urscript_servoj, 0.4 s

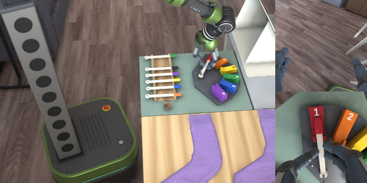R joints 15 34 21 18 -85 26, 524 -308 810, 5 -6 -100, 68 -73 8, 7, tips 0 -12 145, 12 11 146, -12 11 146. L joints 76 -20 108 54 -110 17, 311 420 991, 69 13 -71, 18 -98 0, 126, tips 0 75 145, 12 -74 147, -12 -74 147. Torso joints 819. Base. Camera -58 -1256 1780, 20 67 -71, 93 -35 -7
servoj([0.2571, 0.5868, 0.3580, 0.3163, -1.4900, 0.4476]) # right
rq_move(241) # right
set_thumb([0.000, -0.012, 0.145]) # right
set_index([0.012, 0.011, 0.146]) # right
set_middle([-0.012, 0.011, 0.146]) # right
servoj([1.3201, -0.3475, 1.8928, 0.9415, -1.9233, 0.2995]) # left
rq_move(0) # left
set_thumb([0.000, 0.075, 0.145]) # left
set_index([0.012, -0.074, 0.147]) # left
set_middle([-0.012, -0.074, 0.147]) # left
set_torso([0.819])
set_base([0.000, 0.000, 0.0000])

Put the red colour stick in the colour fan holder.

servoj([0.2570, 0.5881, 0.3558, 0.3164, -1.4892, 0.4468]) # right
rq_move(243) # right
set_thumb([0.000, -0.014, 0.145]) # right
set_index([0.012, 0.012, 0.146]) # right
set_middle([-0.012, 0.012, 0.146]) # right
set_base([0.000, 0.000, 0.0001])
